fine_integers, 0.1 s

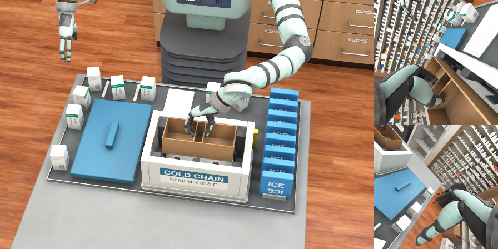R 412 -372 258, 0 0 -100, 100 0 0, 81, tips 13 -10 103, 18 89 104, 3 90 105. L 620 60 175, 30 0 -95, 1 100 0, 23, tips 12 -20 104, 18 -56 105, 3 -57 105. Base. Camera 1768 199 1579, -64 -10 -76, -15 99 0
41227,-37176,25812,-22198,-22184,11,8060,1260,-1032,10331,1784,8896,10429,338,8961,10529,61957,6019,17487,75,28337,-25,2311,1219,-2046,10421,1762,-5581,10522,336,-5651,10477,0,0,0

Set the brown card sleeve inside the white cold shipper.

41217,-37192,25808,-22202,-22190,14,8060,1258,-1031,10331,1785,8896,10429,337,8960,10529,61712,5951,17052,79,28335,-30,852,1434,-3674,10031,1774,-4519,10230,352,-5178,10304,8,-18,-1
